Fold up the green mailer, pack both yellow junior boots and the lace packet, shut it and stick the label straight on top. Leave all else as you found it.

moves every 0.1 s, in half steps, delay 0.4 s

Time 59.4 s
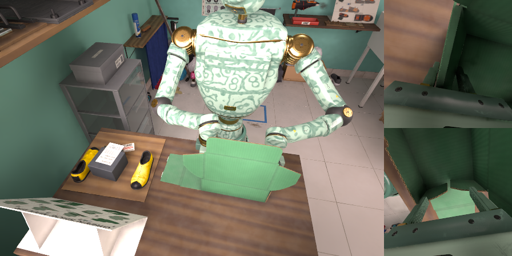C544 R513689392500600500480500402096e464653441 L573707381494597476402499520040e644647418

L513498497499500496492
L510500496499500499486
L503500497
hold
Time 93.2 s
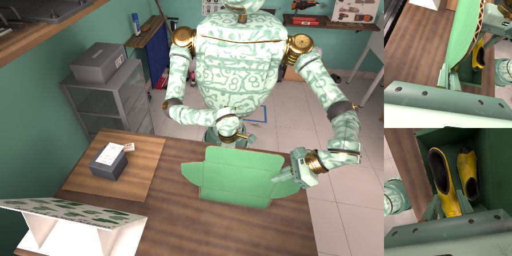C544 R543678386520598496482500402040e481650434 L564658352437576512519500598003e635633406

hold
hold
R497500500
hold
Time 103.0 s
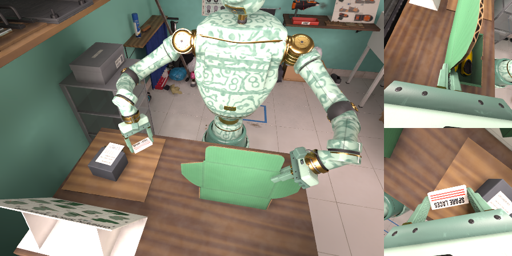C544 R453677401518597482428500431083e424643480 L564658352437576512519500598003e636633406

R601498472500466500500e552516432
R602500474500466500500
R604500472499464499500
R602498474499464499500
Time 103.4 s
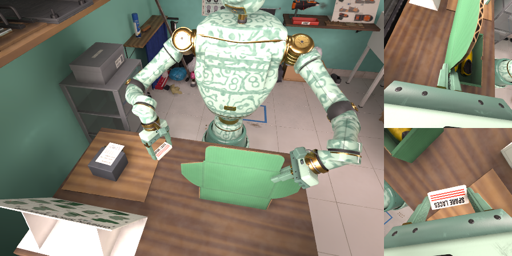C544 R473677395522597486446500416083e433648465 L564658352437576512519500598003e636633406

R602496474499468499500e573504441
R602496474499478499500e578504447
R602496474499488501500e578500452
R602496474e578496455
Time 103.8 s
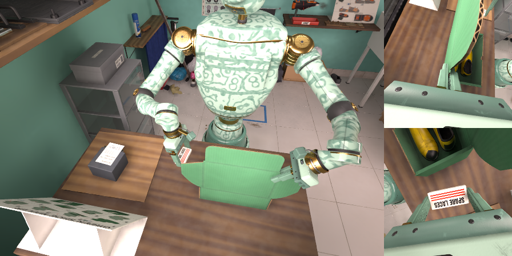C544 R498678388525597494474501404083e446650450 L564658352437576512519500598003e636633406

R604496475499500499500e580494461
R602496474e583492467
R594496476e580488472
R558498487
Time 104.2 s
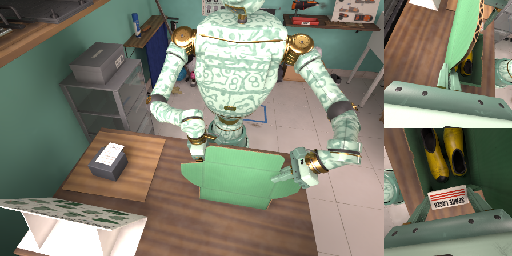C544 R521677381525597496482501402083e464649438 L564658352437576512519500598003e636633406

R519498497
hold
hold
hold
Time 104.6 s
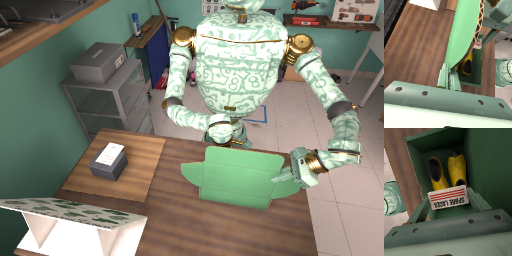C544 R537677377525597496482501402083e479647432 L564658352437576512519500598003e636633406

hold
hold
hold
R499498501
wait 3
R509538498
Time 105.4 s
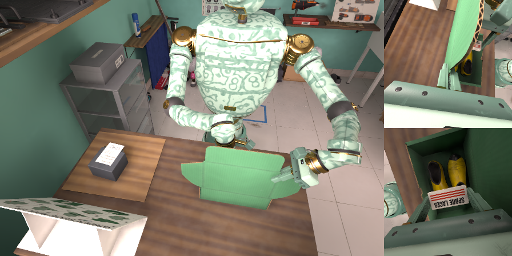C544 R537677377525597496482500402083e479647432 L564658352437576512519500598003e636633406

R519574497
R521574497
R516556497
R510538499
R506526500499500501515
R503512500
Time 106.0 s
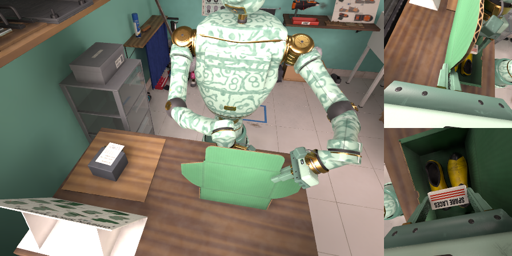C544 R539687376525597496482501402083e483651435 L564658352437576512519500598003e636633406

R503502500
hold
hold
hold
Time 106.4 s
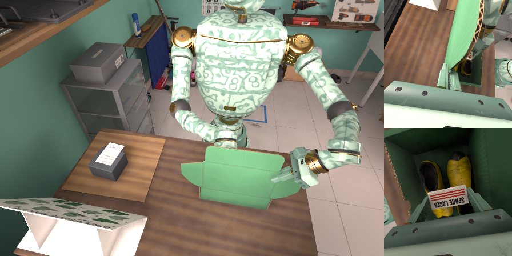C544 R541695376525597496482500402098e485653436 L564658352437576512519500598003e636633406

R487454503
R477408504499500499479
R477392504495500497500
R484392503492500494462
R496392501488498492500e476466481
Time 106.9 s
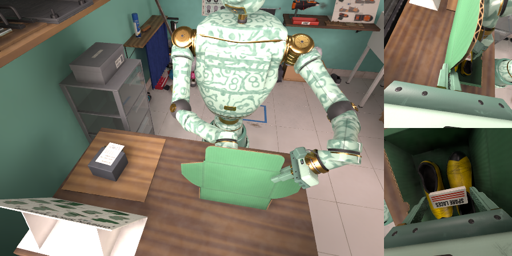C544 R540691376525597495482500402098e484652435 L564658352437576512519500598003e636633406

R506392498484498490462e486466481
R516392494482498489500e494460478
R522394489482498489487e503456476
R527396482484498488500e513454475
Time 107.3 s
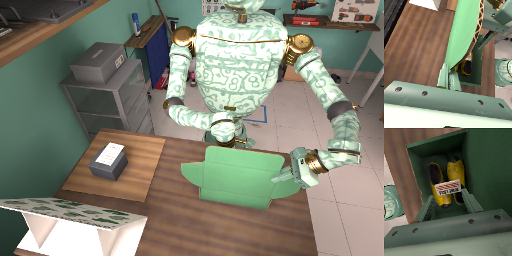C544 R537670376528595490482495402042e477645431 L564658352437576512519500598003e636633406

R530398476484498488500e521452476
R530400468485498492500e528446475
R530406458489498494500e538440474
R528422438493500495500
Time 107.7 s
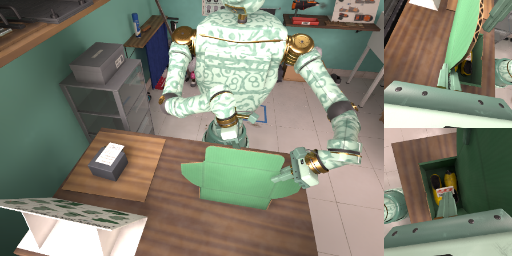C544 R542644374537590476482482403000e477636426 L564658352437576512519500598003e636633406

R525442419
R519474406
R512508404
R505548437
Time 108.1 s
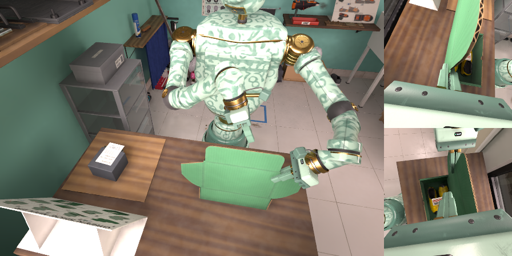C544 R547626366542586470482475405000e486622420 L564658352437576512519500598003e636633406

R503568479
R504548526
R508518557
R510508566
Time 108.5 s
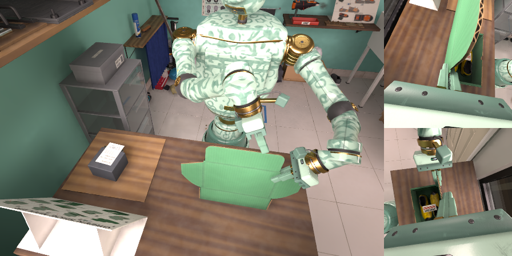C544 R551623346542586470483476405000e498610419 L564658352437576512519500598003e636633406

R510516560
R511528555
R508540549
R506554540 L501500499501498499500
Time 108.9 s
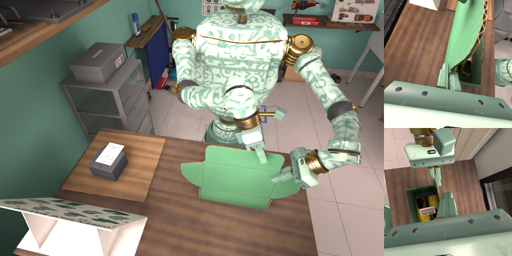C544 R552631353542585468482474405000e493623421 L564658352437576512519500598003e636633406

R504562529
R502562514
R498558504
R499548499e505528514
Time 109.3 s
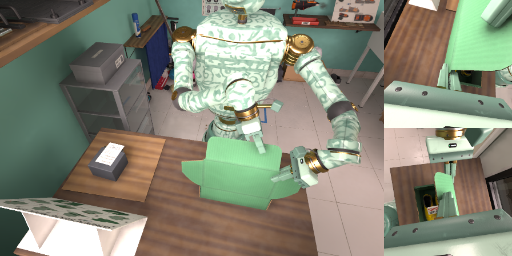C544 R555639365542585468482473405000e489633424 L564658352436576512520501598003e636634406

R499536496e508520512
R500522497
R493510501
R460490509
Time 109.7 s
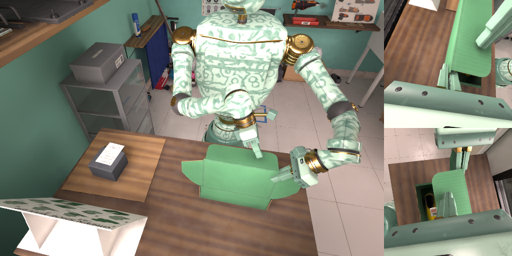C544 R555650366542585468482473405000e489641427 L564658352436576512520501598003e636634406

R418474516
R394476519
R390490520503500500500
R391500519506498495500e419514529
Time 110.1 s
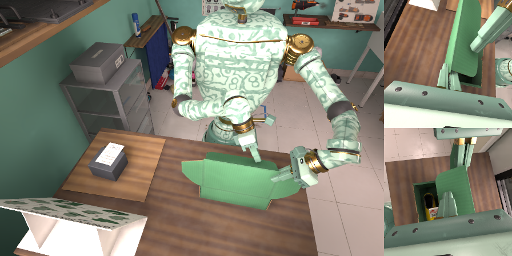C544 R554651366542585469482474405000e486642428 L564658352436576512519501598003e636633406

R391502519509498489500e423516536
R390504520514498485500e422512539
R388504519514498482519e425508542 L500500500500500497540
R389508513512498484500e432504541 L500500500500500497540
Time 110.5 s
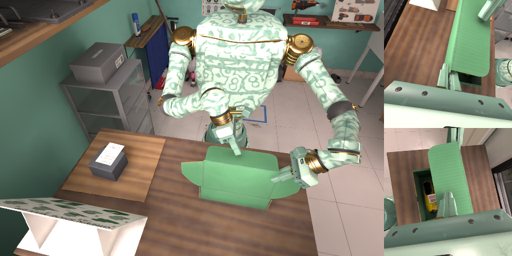C544 R529647371544584470482475405000e468644433 L564658352436576512519501598003e636633406

R389510504514498482525e444498536 L507500499500500500530
R392514489513498481500e459492523 L539512492501500504500
R401518475511498482507e475486508 L575526485502500509503
R432530453512498484500e505480482 L592532480504500510500
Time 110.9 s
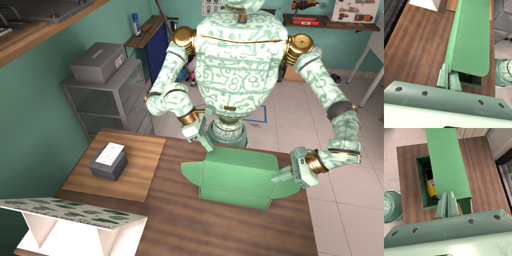C544 R509647375554581476481484403019e452646442 L564659352437576512519500598032e636633406

R464536441511498485500e531476462 L588532481504498510500
R488526460506500492500 L552520489
hold
R499500501 L500498503500500500500
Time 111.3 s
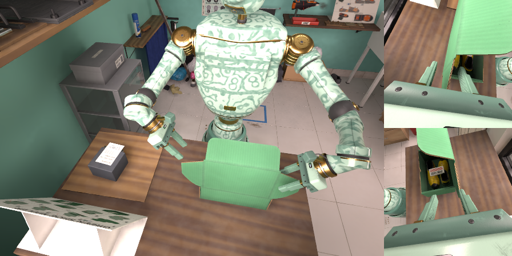C544 R485652370567573486481498402050e448643443 L578663349433573513519499598050e640634408

R499500501500500500500
hold
hold
hold
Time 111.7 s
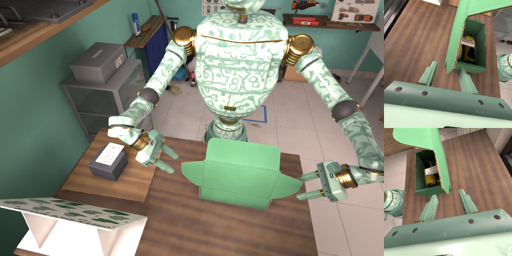C544 R483655365570571488482501402050e451641440 L584666347431571514518499598050e642635409

hold
R501498501 L499498501
R501498501
hold
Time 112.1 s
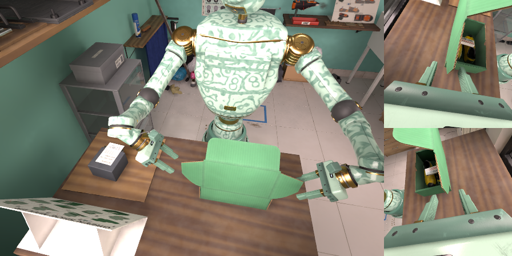C544 R483656365570571488482501402050e451641439 L585666347430571514518499598050e642635409

hold
R521520503497500500495 L496502504497500500495
R542542503493502501490 L494506508493502501490
R549548502493502501500 L495506510493502501500
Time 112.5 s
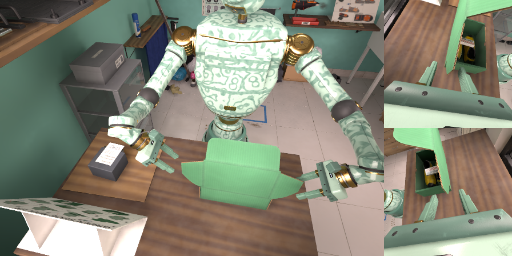C544 R483655365570571488482501402050e451641439 L584666347430571514518499598050e642635409

R547542501493500501460 L495506510493500501460
R528526502
hold
R501504501
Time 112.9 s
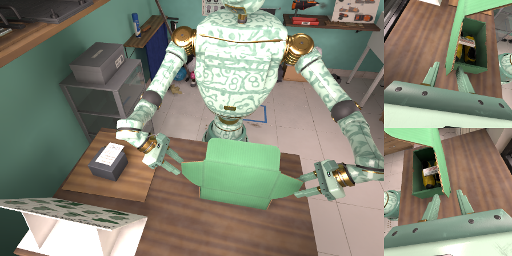C544 R492664365569571485481497402026e455647442 L583667349430571511519503598026e643636411

hold
hold
R503504503500504500500 L497500503500496500500
R505504512501526499500 L496500511501476501500
R509504522503548497500e495558558 L499502523501452501500
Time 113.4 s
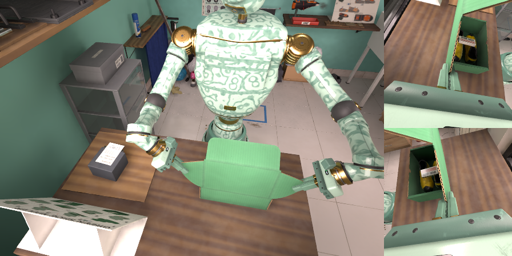C544 R494666365569571484481495402002e457650443 L583668349430571510519504598002e644637412

R514504528503558497500e503564567 L497502530501442501500
R517504525503560497500e509554564 L495500531503442503500
R520504522503560497500e518544554 L491500529504442502500
R521504521503558497500e527540543 L487502528504442502500
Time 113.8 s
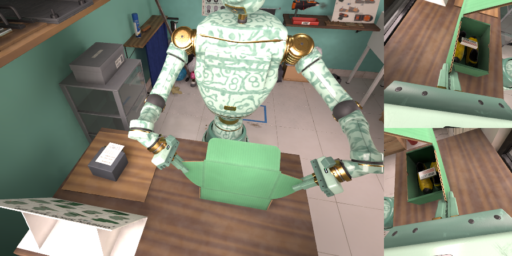C544 R495666368563570467458496409002e456657449 L583668352429570493493504600002e651640418

R524504519504558499500e538536534 L484502527503442500500e518508529
R526506517504558499500e551532524 L483502526503444500500e502520520
R528506513501558499500e564530521 L481504524501444501500e484532512
R529506512499558499500e576528516 L479504521500444503500e466546504
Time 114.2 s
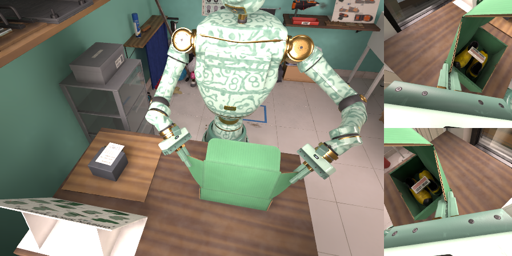C544 R499666373543569442422497438002e460668462 L581668358439569462449502586002e662642431

R529506509499558499500 L476506518498444504500
R528506507497558497500 L474506515498444504500
R528506505499558496500 L474506513498442504500
R527508503497556497500 L477508510496446504500
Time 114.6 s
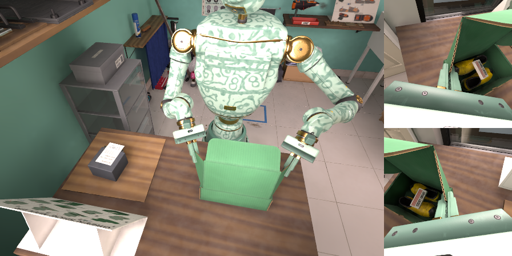C544 R504666376518568429404498474002e474675467 L578668363457568441420502560002e659649434

R516516512483534499500 L488516513483466507500
R506524522469512504500e443516547 L500526518468488507500
R501530528463504506500e414514554 L506532524460496506500
R500534527458502507500 L508534525458498507500
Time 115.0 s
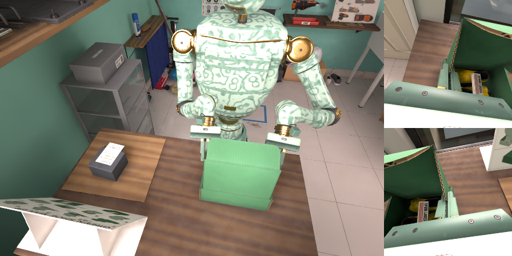C544 R511667377487564424402500518003e493677469 L572668366485565425402500520002e640663434

R500538524457502509500 L509538522457498506500e532500549
R500536521460502509500 L509536519461498505500e520502538
R496524514475494508500 L508524512476504500500
R491510508494490508500 L510510502492510494522
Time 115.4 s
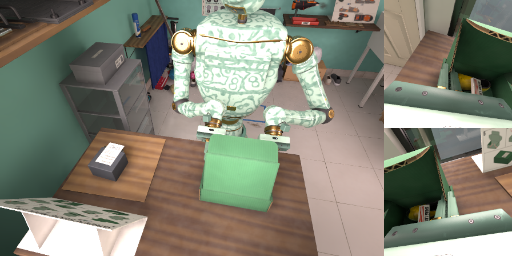C544 R512674382481536409402502521002e478680480 L572675372484535408401498517002e648666445

R491502502501494504500 L507504499499506493500
R496502501
R499502501500500500500
L501502504
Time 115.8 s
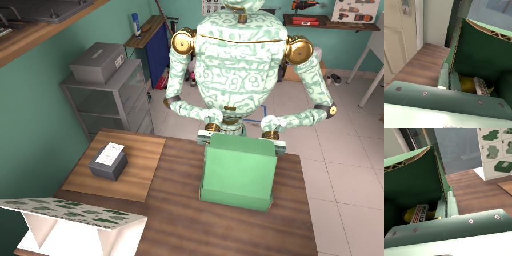C544 R512678384484521404401499516002e468679485 L573679374479520404402501521004e653663449

L507516532
L515528553501504499500
L525516537505520488500
L532500509509534476500
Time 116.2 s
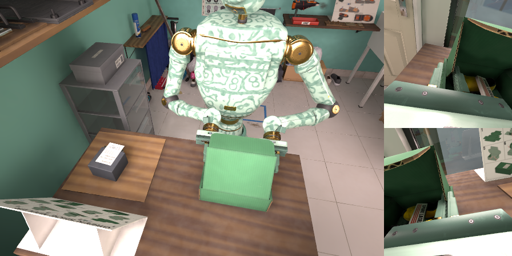C544 R512678385484521403401498516002e468678486 L574679374479520404402502521024e654663450

L537492494510542472500
L539492495512544471500
L540490497512544471500
L539488495513542470500
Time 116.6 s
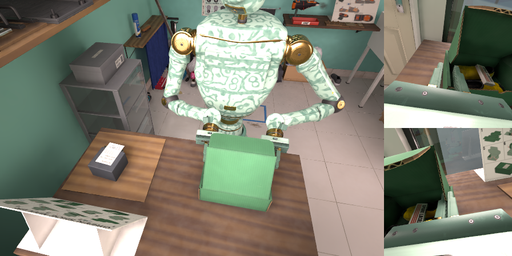C544 R512678385484521403401498516002e468678486 L579683381469526409407510535024e664654452

L527474492515534471500
L513460491516526473500
L506454489517522471500
L505452488517522471500
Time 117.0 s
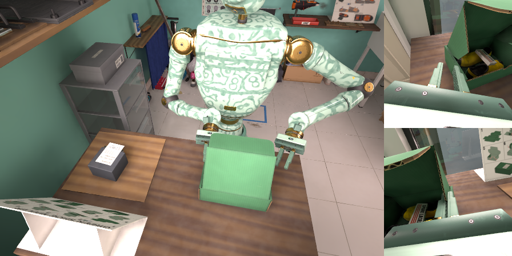C544 R512678385484520403401498516002e468678486 L588681380449543425427524564024e677629447

L504452489517522471500
L501452492519524470500
L495446491522528465500e476484449
L486438491525532459509e464484425
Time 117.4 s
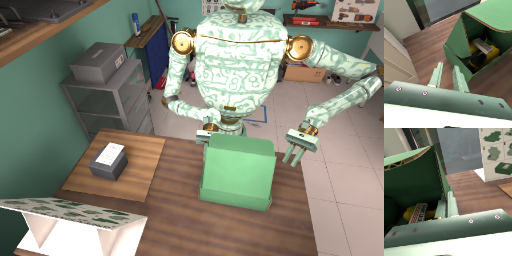C544 R512678385484520403401498516002e468678486 L590670377449564443448529580024e679616443

L475436490527534455500
L465438491528534454525
L455442492527534455500
L447452494527534455524
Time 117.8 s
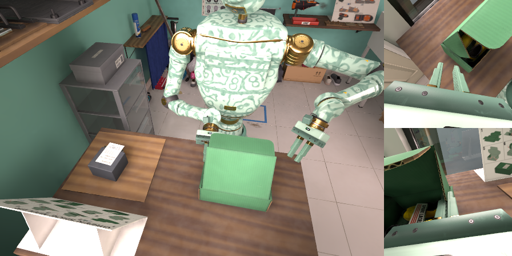C544 R512678385484520403401498516002e468678486 L589660375457582462471527592032e675612433

L438468499524532455500
L432484504521528460524
L429500507513518475500
L429510510503506492504
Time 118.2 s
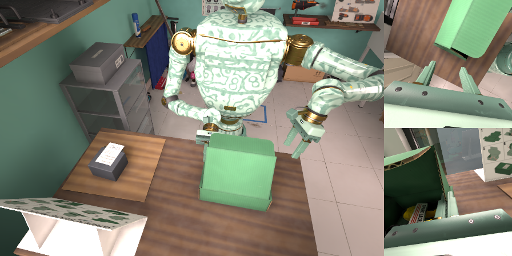C544 R512678385484520403401498516002e468678486 L580647374481598489504512599081e655605410

L431516510
L431516510
L430514511
L433512511
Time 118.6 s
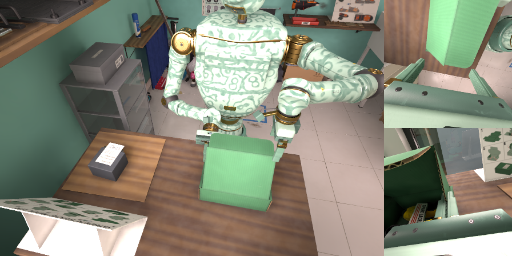C544 R512678385484520403401498516002e468678486 L563647376500600500519500598110e633598399

L457508509
hold
L500500500
hold
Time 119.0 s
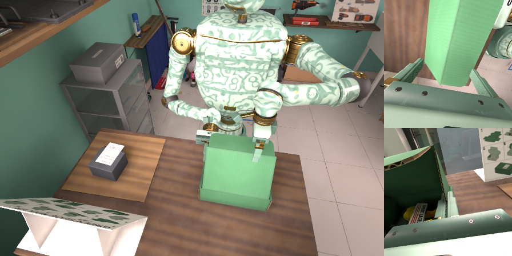C544 R512678385484520403401498516002e468678486 L550650378500600500519500598110e620599396

hold
hold
L501500499
hold
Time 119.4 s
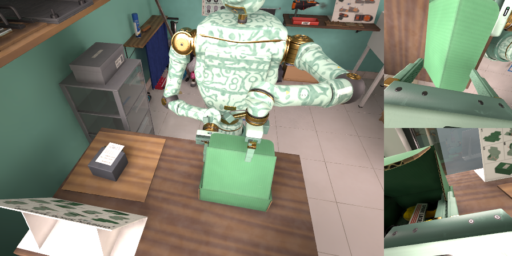C544 R512678385484520403401498516002e468678486 L548650378500600500519500598110e618600395

hold
L498526491500500500496
L497552484501500499474
L499554490
L500542497500500500474
L500536500
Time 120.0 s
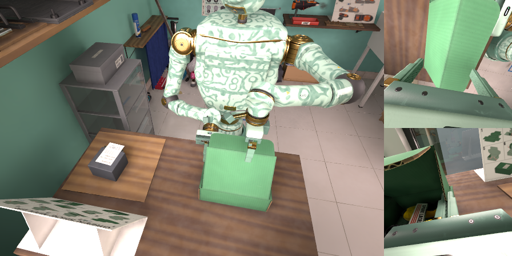C544 R512678385484520403401498516002e468678486 L548651378500600499519501598110e618601395

R500500500501498499522 L500528497
R500500500 L499518499
L500508500
hold
